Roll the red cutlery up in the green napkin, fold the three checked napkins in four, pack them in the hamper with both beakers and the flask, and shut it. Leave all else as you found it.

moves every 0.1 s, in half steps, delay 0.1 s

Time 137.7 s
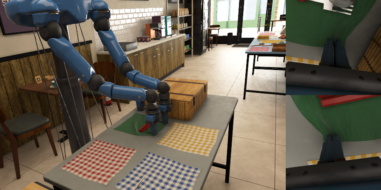C520 R503661529501600500548500587002e427584545 L521661560500600500549500587007e465584613

R496474501496500491500 L495476503496500491495
R493470505494500489500 L491470504494500489500
R489470506492500488500 L486470507493500486500
R486474507492500488500 L486474507493500486500
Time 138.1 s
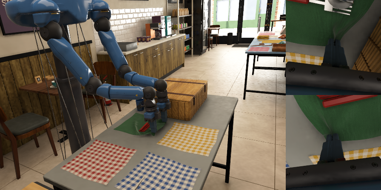C520 R502657529507600497548500587002e420589547 L520657561507600497549500587002e459589618

R486478509493500486500 L486478507493500486500
R486480509493500486500 L486480507493500486500
R484480509493500486500 L484480509493500486500
R481482510493500486500 L481482510492500488500
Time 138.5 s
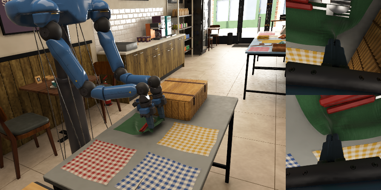C520 R499651531519598490548500587002e408595550 L516651562519598490548500587002e448596626

R479486512492500488500 L479486512492500488500
R479488512492500488500 L477488512493500486500
R481492510494500489500 L479492512494500489500
R484494509496500491500 L484494509496500491500
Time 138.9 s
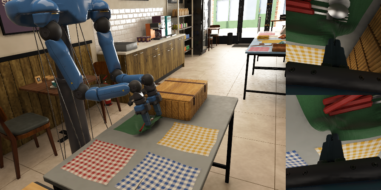C520 R495648533527595485548500587002e400598552 L512648565527595485548500587002e442598632

R491498504497500493500 L491498504497500493500
R498500502 L498500502
R500500500
hold
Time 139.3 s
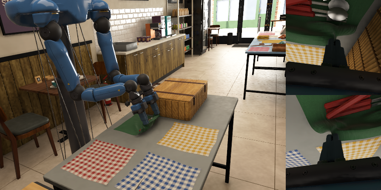C520 R493647535532593483548500588002e395599553 L510647566532593483548500587002e438600635

hold
hold
hold
hold
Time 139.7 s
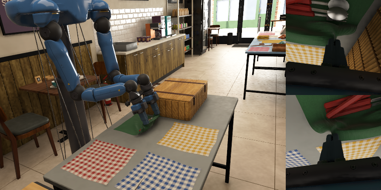C520 R493647535532593483548500587002e395599553 L510647566532593483548500587002e439600635

hold
hold
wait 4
R493500505497500495500 L491500504497500495500
R486500507494500491500 L482500508494500491500
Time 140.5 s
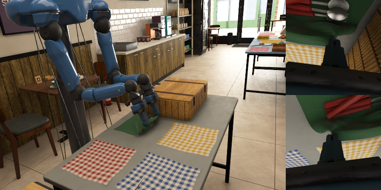C520 R493647535532593483548500587002e395599553 L510647566532593483548500587002e439600635

R479500510493500486500 L477498513493500486500
R477498512493500484500 L476500515491500484500
R479502512493500486500 L477504513491500484500
R481506512491500486500 L477506512493500486500
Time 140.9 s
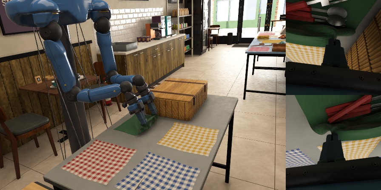C520 R489647536540589478548500587002e386601555 L506648568540589478548500587002e431601643

R481508510491500486500 L479510512493500486500
R482508508493500486500 L479512510491500486500
R484510509493500484500 L481514510491500486500
R484514509493500486500 L481516510493500486500
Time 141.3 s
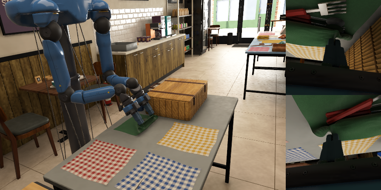C520 R485649539549583473549500587002e376602556 L501650571550582473548500588002e424602652

R484512509494500489500 L483516511494500489500
R488510508496500489500 L486514507496500491500
R495506505497500493500 L491508504497500495500
L498502502
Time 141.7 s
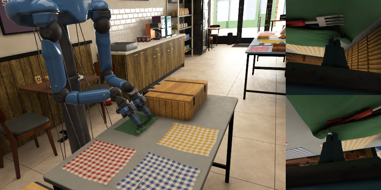C520 R482651541557576469548499587002e368602556 L497653573557576469548500588002e420601658

hold
hold
hold
R498500500500500500528 L500500500500500500528
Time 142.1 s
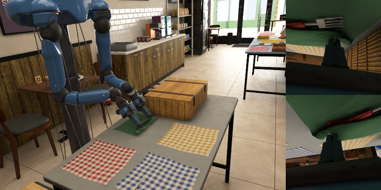C520 R482652541558575468549500587002e368602555 L497653573557576468548500588002e420601659

hold
hold
hold
hold
